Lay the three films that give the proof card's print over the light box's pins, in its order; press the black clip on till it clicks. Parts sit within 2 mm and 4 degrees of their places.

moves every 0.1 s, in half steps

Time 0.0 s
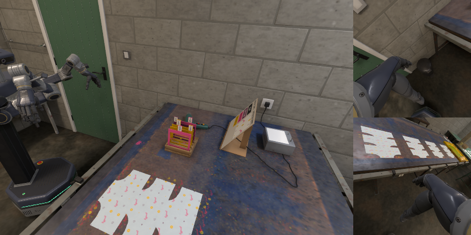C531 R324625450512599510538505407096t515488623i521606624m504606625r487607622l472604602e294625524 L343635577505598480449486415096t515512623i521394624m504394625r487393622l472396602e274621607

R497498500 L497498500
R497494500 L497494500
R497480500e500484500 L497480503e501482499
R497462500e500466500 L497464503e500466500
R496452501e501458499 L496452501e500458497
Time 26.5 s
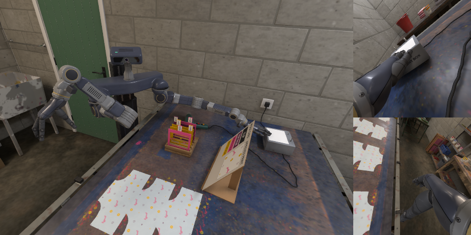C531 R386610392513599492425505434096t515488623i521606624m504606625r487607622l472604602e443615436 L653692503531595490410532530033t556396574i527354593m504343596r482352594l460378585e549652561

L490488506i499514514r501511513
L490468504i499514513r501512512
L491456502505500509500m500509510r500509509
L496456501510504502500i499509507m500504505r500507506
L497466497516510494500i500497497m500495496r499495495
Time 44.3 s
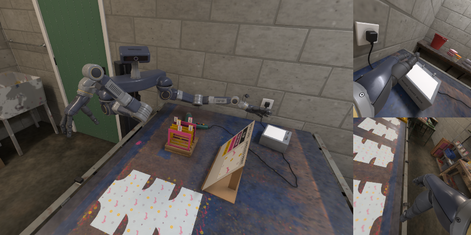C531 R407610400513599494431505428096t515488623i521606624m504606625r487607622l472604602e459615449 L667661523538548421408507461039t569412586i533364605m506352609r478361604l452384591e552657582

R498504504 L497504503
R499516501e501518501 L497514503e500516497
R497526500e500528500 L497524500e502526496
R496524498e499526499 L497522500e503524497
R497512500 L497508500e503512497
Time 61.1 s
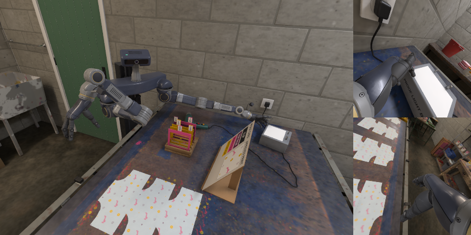C531 R407614400513599493431504428096t515488623i521606624m504606625r487607622l472604602e458620449 L682678525551537422418493443000t559406583i522445615m506398630r483402624l471451600e557654566

L485498474t508504502i505456507m500481495r498485496l489462506
L485498471t508505502i507447500m500479494r498481494l488458501
L487498477498504504500i505463496m500480492r498483494l491468496
L491496487i503478494m500486494r499490496l495482495
L492494491499502501500t501502501i501489496m500493497r500495498
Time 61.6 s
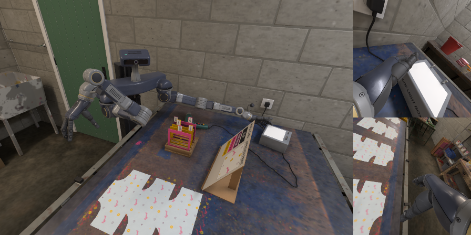C531 R407614400513599494431505428096t515488623i521606624m504606625r487607622l472604602e458620449 L680678520548537421417491445016t569411585i530388619m506372622r480378616l458402603e557654564

L492494491m499500500l499497498
L489496488500502500500t500501501m500504502r500501500
L487496482499504499500r500502501
L486496475499504499500m500503502r501505503
L485496471500504500500m500505502r501506504e500494497
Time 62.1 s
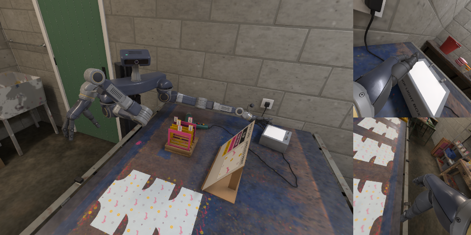C531 R407614400513599493431504427096t515488623i521606624m504606625r487607622l472604602e459620449 L679678518548536420416491446022t569412586i530381616m506369621r480374613l457399601e557655566

L479494468m500506503r501508505
L472494466m500508504r501510506
L468494467m501509505r502513507
L465494467m501511506r502515507
L464494465497506500500m501512507r502516508
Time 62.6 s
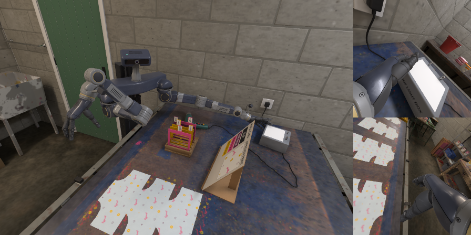C531 R408614401513599493431504427096t515488623i521606624m504606625r487607622l472604602e459620449 L676678517548537420416491446023t569412586i530381616m505368619r480373613l457399601e557653573

L462494464m501513507r502517508
L461494462m501515508r503519509
L461494462m501517509r503520510e499498514
L461494459m501518509r503522510
L460494458m501519509r503523510
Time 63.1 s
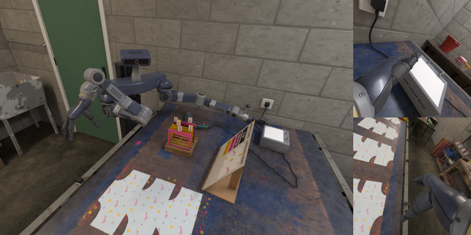C531 R407614400513599493431504427096t515488623i521606624m504606625r487607622l472604602e458620449 L671678516548537421417492445023t569412586i530381616m505367620r480375614l457399601e555653579

L460496458496510501500m501520509r503523510
L463496458m501520509r503524509
L467494460m501521509r503524509
Lm501521509r503524509
Lm501521508
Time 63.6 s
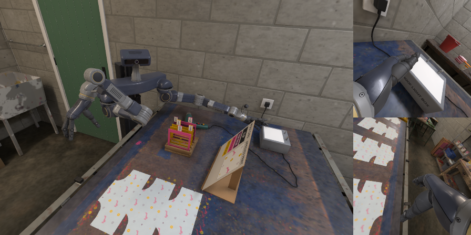C531 R407614401513599493431504427096t515488623i521606624m504606625r487607622l472604602e458620449 L667678515548538421417491445021t569412586i530381616m505372622r480380617l457399601e554655582

Lm501520507r504522508
hold
Lr504519506
Lm502517506
L484496464497510500500m502516506r504517505
L493498480499512499500r503516505
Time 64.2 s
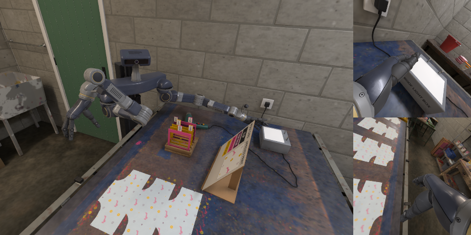C531 R407614401513599493431504427096t515488623i521606624m504606625r487607622l472604602e458620449 L667678515548538421417492445019t569412586i530381616m506376624r481385619l457399601e554655582

L506498495500516500500m501515505r503514505
L522496491500514500500m501512504r503511504
L534492481500508497500m501507503r502506502
L531492472m501504502r502502501
L522494467499506499500m501501501r501499500
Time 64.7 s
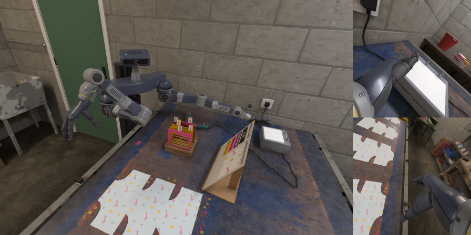C531 R407614400513599493431504428096t515488623i521606624m504606625r487607622l472604602e458620449 L676678514544540420414493449015t569412586i530381616m506383627r482393622l457399601e557652570

L502498463497508500500m501500500r501496499
L484500461497508500500m501499500r500496498
L474498462500510500500m501501500r500497499
L467496463500510500500r500499500e498500525
L459496466497510500500r500502501e502494541
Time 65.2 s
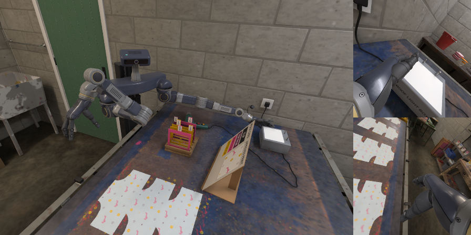C531 R407614401513599493431504427096t515488623i521606624m504606625r487607622l472604602e459620449 L675678511542540419413494452022t569412586i530381616m505369620r481378616l457398600e557652567

L454496469497512500500l500501501
L448494469m502514507r500509504l500503502
L447494464497510503500m501518509r500511505l501505503
L447494461497510503500m502521511r500513506l501507504
L444496458497510503500m502523512r501515507
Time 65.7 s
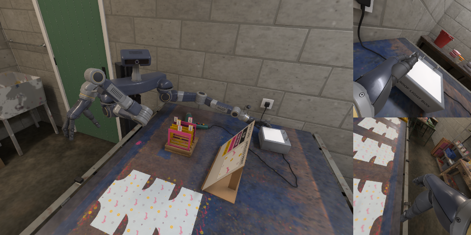C531 R408614401513599493431504427096t515488623i521606624m504606625r487607622l472604602e458620449 L669678510540540417411494455025t569412586i530381616m505363616r480374614l456396600e556649579

L445496456497512503500m502526512r501516508l501506503
L447496456m502529513r502516508l501506503
L456496456m502532514r502517508
L464496457m502533514r502517508l501503501
Lm502535514r502517507l501501500
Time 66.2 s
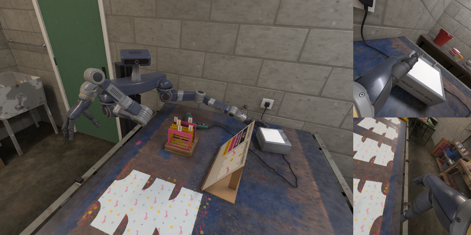C531 R407614401513599493431504427096t515488623i521606624m504606625r487607622l472604602e458620449 L663678509539541417411494455025t569412586i530381616m505364617r480378616l457402603e555649583

L471498459496512501500m502536514r503517507l500499499
Lm503536513l499496498
Lm503537512
Lm503537511
L462500451m502537511r503511504
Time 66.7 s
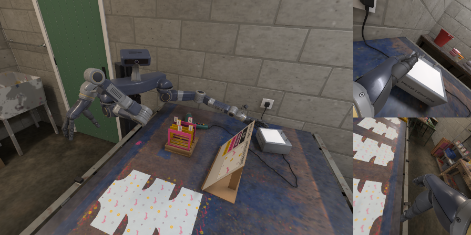C531 R407614401513599493431504427096t515488623i521606624m504606625r487607622l472604602e458620449 L663678510539541417411494455021t569412586i530381616m505371621r480385619l457400601e555649583

L452498446r503509503
L452498452m502536511r502508503e498502507
L460496464497512500500r502507502e498496507
L474492486501510499500r501506502
L485486508504508499500r501503501
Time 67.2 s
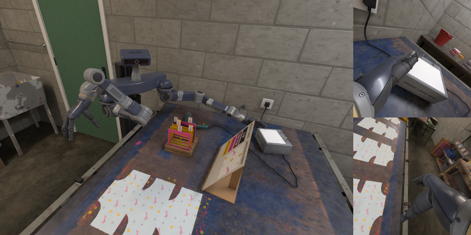C531 R407614400513599493431504428096t515488623i521606624m504606625r487607622l472604602e458620449 L660678509540541418411495454020t569412586i530381616m505373623r482388620l457399601e554650586

L487476506513512497500r500497499
L485466495522518494500m503523505r499491497
L484458485527522492500m504516503r498491497
Re503502503 L481456479529524490500m505510502r499494497e503446492
L487472488529518490500m500484496e502464493
